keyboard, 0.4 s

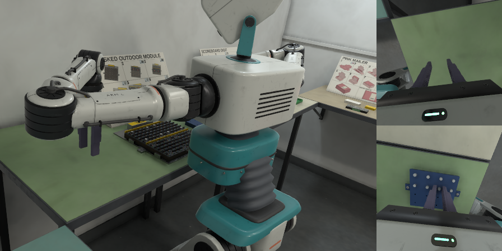R 184 516 1352, 0 100 0, 77 0 -64, 18. L -241 460 860, 0 100 0, -77 0 64, 50. Base. Camera 551, 5 38 92, 99 -13 0

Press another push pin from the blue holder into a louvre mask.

R> x18
